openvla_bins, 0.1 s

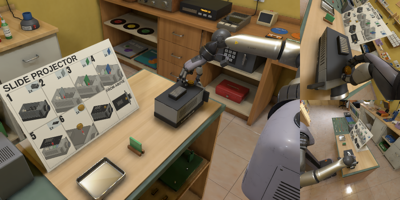R 163 -70 1007, 2 79 62, -100 4 -2, 24, tips 13 23 104, 20 60 105, 5 60 105, -8 34 54. Base. Camera 1483, 0 -79 -62

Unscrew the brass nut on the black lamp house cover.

128 128 128 127 99 105 18 128 130 127 128 126 128 128 126 128 128 128 127 128 128 128
